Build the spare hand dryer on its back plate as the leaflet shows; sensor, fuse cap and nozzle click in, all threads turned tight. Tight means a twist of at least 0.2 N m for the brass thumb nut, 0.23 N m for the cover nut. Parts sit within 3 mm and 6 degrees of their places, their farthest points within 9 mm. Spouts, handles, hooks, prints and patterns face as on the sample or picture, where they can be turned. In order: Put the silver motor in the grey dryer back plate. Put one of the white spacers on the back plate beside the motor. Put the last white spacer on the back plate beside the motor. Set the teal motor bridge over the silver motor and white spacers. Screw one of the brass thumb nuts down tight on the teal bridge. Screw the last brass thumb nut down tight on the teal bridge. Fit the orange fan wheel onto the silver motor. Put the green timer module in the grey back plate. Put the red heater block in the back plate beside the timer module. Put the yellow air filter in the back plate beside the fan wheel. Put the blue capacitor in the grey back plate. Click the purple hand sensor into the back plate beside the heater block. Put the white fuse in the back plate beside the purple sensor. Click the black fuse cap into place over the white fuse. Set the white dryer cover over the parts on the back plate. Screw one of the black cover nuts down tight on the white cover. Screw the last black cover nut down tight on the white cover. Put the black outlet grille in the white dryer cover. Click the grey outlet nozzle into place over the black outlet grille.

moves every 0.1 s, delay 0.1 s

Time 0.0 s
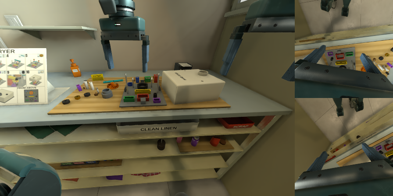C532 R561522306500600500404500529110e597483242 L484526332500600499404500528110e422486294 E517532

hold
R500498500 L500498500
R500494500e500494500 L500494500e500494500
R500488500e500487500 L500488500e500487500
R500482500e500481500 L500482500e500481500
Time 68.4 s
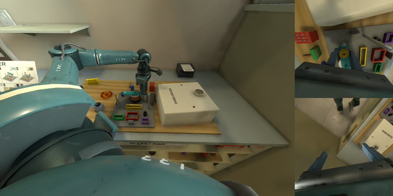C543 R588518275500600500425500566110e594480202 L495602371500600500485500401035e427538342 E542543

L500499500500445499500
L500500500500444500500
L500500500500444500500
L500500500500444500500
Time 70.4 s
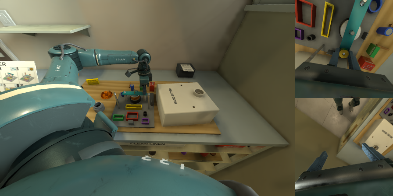C543 R588518275500600500425500566110e594480202 L495602371500600500492500600027e426538342 E542543

hold
L500501500500507500500
L500501500500520500500e501497500
L500501500500535500500
L500501500500547501500
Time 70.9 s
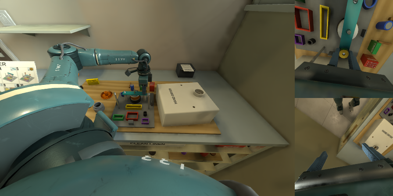C543 R588518275500600500425500566110e594480202 L495602371500600500511500599027e426538342 E542543

L500501500500553501500
L500501500500555501500
L500501500500556501500
L499501499500556501500e501497500
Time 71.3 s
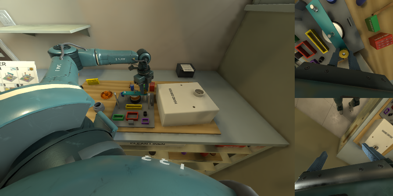C543 R588518275500600500425500566110e594480202 L495602371501600500583500555027e426538342 E542543

L499501499501555501500
L499501499501555501500
L499501499501556501500
L499501499500556501500
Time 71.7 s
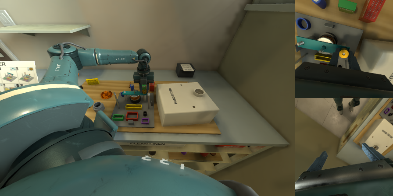C543 R588518275500600500425500566110e594480202 L495602371501600500599499488027e426538341 E542543

L499501499500556501500
L499501499501556501500e501498500
L499501499501556501500
L499501500501555501500
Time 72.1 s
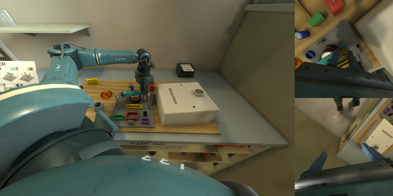C543 R588518275500600500425500566110e594480202 L495601371501600499551499414027e426537342 E542543

L499501500501556501500
L498501500501556501500
L498501500501556501500
L498501500502556501500e501497500
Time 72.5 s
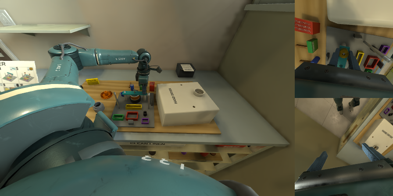C543 R588518275500600500425500566110e593480202 L495602371500600499473499404027e426538342 E542543

L499501500502555501500
L499501500501555500500
L499501500501556500500
L499501500501556500500
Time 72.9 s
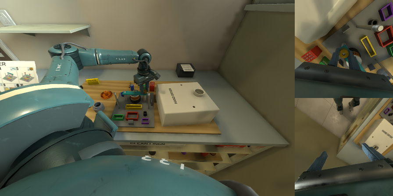C543 R588518275500600500425500566110e594480202 L495602371500600500412500453027e427538342 E542543

L499501501501556500500
L499501501501556500500
L499501501501556500500e499497499
L499501501501555500500
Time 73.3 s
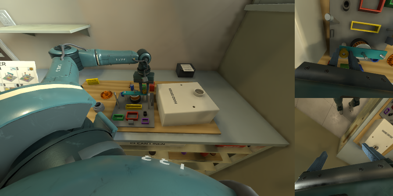C543 R588518275500600500425500566110e594480202 L495602371500600500403500523027e427539342 E542543

L499501501501550500500
L499501500501542500500
L500501500501529500500
hold
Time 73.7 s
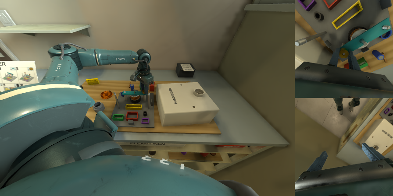C543 R588518275500600500425500566110e594480202 L495602371500600500441500580027e426538342 E542543

L500501500501504500500
hold
hold
L500501500501499500510
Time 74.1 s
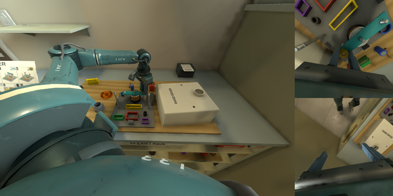C543 R588518275500600500425500566110e594480202 L495602371500600500444500583027e426538342 E542543

L500501500501499500508
hold
hold
L500499501500493500500
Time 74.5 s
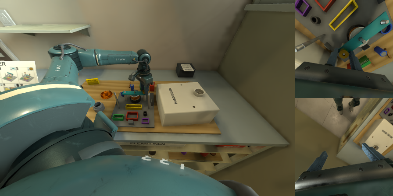C543 R588518275500600500425500566110e594480202 L495602371500600500443500582035e426538342 E542543

L500499501500482500500
L500500500500469500500
L500500500500459500500
L500500500500453500500e501496500
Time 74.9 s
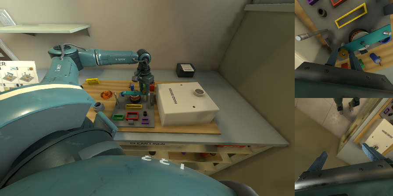C543 R588518275500600500425500566110e594480202 L495602371500600500415500553035e426539342 E542543

L500500500500450499500
L500499500500450499500
L500500500499450500500
L500500500500450500500
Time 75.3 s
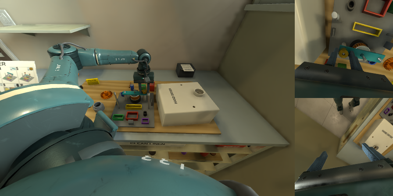C543 R588518275500600500425500566110e594480202 L495602371500600500401500483035e427538342 E542543

L500500500500450500500
L500499500500450499500
L500499500500450499500e501497500
L500500500500451500500
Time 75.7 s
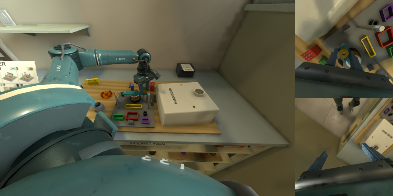C543 R588518275500600500425500566110e594480202 L495602371500600500438500422035e427538342 E542543

L500499500500451500500
L500500500500455499500
L500500500500462499500
L500500500500474500483
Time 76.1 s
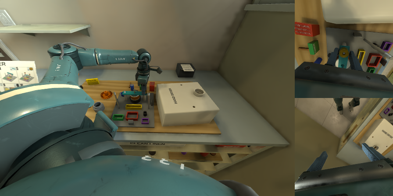C543 R588518275500600500425500566110e594480202 L495601371500600500497500400035e426538342 E542543

L500501500500488500500
L500501500500497500500
hold
hold
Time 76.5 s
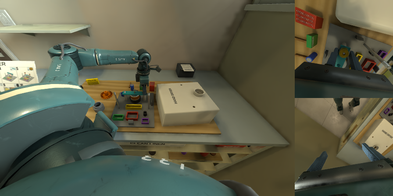C543 R588518275500600500425500566110e594480202 L495602371500600500508500400035e426538342 E542543

hold
L500500500500507500500
L500500500500519500500
L500500500500533500500
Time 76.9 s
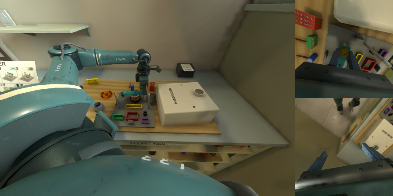C543 R588518275500600500425500566110e594480202 L495602371500600500496500400027e426538342 E542543

L500500500500544500500e501497500
L500500500500550500500
L500500500500553501500
L500500499501553501500
